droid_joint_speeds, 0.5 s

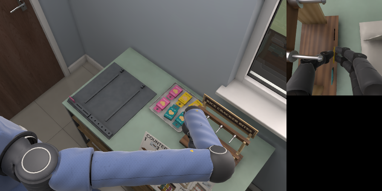R joints 83 59 -123 95 -65 -27 -36, 646 -626 82, 3 -40 -91, -96 23 -13, 0, tips 0 -12 177, 15 10 179, -15 10 178. Torso joints 904. Base. Camera 18 -694 1620, 43 31 -85, 52 -85 -4

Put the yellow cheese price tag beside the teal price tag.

[-0.02, -0.02, -0.01, -0.01, 0.01, -0.03, -0.02, 1.00, 0.000, 0.000, 0.000, 0.000, 0.000, 0.000, 0.000, 0.000, 0.000, 0.000, 0.000, 0.000, 0.000]
